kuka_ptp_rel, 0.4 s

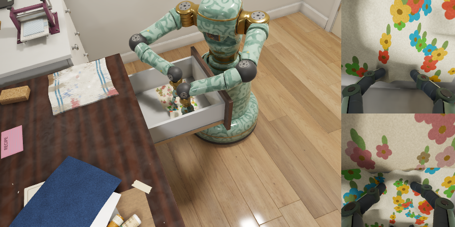R joints 96 41 -97 113 69 -71 -59, 433 -71 561, 14 13 -98, -71 70 0, 28, tips 0 -20 97, 0 19 96. L joints 102 12 -102 77 -104 80 -156, 513 11 561, 13 14 -98, -71 70 0, 28, tips 0 20 97, 0 -20 97. Torso joints 71. Camera 1202 358 1528, -55 -35 -76, -43 90 -10

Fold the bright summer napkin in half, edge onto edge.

R: PTP_REL {A1 0.14, A2 -0.08, A3 0.11, A4 -0.07, A5 0.24, A6 -0.14, A7 -0.07}
R: GRIP(19.3)
R: SET_thumb({thumb_x 0.0, thumb_y 5.4, thumb_z -0.4})
R: SET_index({index_x 0.0, index_y -4.6, index_z 0.0})
L: PTP_REL {A1 -0.19, A2 -0.14, A3 -0.06, A4 -0.61, A5 -0.03, A6 -0.22, A7 -0.40}
L: GRIP(19.8)
L: SET_thumb({thumb_x 0.0, thumb_y -4.8, thumb_z -0.3})
L: SET_index({index_x 0.0, index_y 4.4, index_z 0.7})
